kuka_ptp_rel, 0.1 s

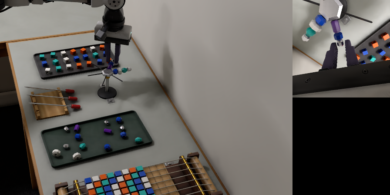R joints -47 89 90 75 91 89 102, 844 100 93, 0 -1 -100, -76 65 0, 18. Torso joints 649. Base. Camera 279 -969 930, 43 64 -64, 86 -50 7

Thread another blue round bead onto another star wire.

PTP_REL {A1 0.09, A2 0.52, A3 -0.38, A4 0.29, A5 -0.45, A6 0.51, A7 -0.88}
GRIP(27.0)
